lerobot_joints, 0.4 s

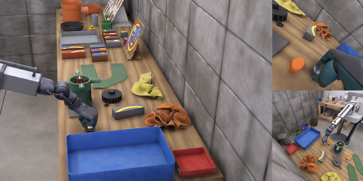R joints -8 73 126 -3 -36 5, 731 107 18, 0 0 -100, 100 9 0, 2, tips 15 31 122, 16 64 123, 7 33 70, -8 28 65, -17 31 56. Torso joints 699. Base. Camera 982 -1387 990, -2 89 -46, 100 3 1
{"j1.pos": -8.1, "j2.pos": 72.6, "j3.pos": 126.1, "j4.pos": -2.9, "j5.pos": -35.9, "j6.pos": 5.0, "grip.pos": 2, "thumb_x.pos": 15.4, "thumb_y.pos": 31.5, "thumb_z.pos": 121.5, "index_x.pos": 16.0, "index_y.pos": 64.5, "index_z.pos": 122.5, "middle_x.pos": 7.0, "middle_y.pos": 32.7, "middle_z.pos": 70.1, "ring_x.pos": -8.2, "ring_y.pos": 28.4, "ring_z.pos": 64.6, "little_x.pos": -17.1, "little_y.pos": 30.9, "little_z.pos": 56.4, "t1.pos": 699.5, "forward.pos": 0.0, "left.pos": 0.0, "turn_left.pos": 0.0}

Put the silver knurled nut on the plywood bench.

{"j1.pos": -8.0, "j2.pos": 72.3, "j3.pos": 127.7, "j4.pos": -2.9, "j5.pos": -35.7, "j6.pos": 5.0, "grip.pos": 0, "thumb_x.pos": 17.2, "thumb_y.pos": 48.6, "thumb_z.pos": 115.4, "index_x.pos": 18.4, "index_y.pos": 46.6, "index_z.pos": 117.7, "middle_x.pos": 7.0, "middle_y.pos": 32.6, "middle_z.pos": 70.4, "ring_x.pos": -8.5, "ring_y.pos": 28.6, "ring_z.pos": 63.4, "little_x.pos": -16.7, "little_y.pos": 31.0, "little_z.pos": 57.1, "t1.pos": 699.5, "forward.pos": 0.0, "left.pos": -0.1, "turn_left.pos": 0.0}
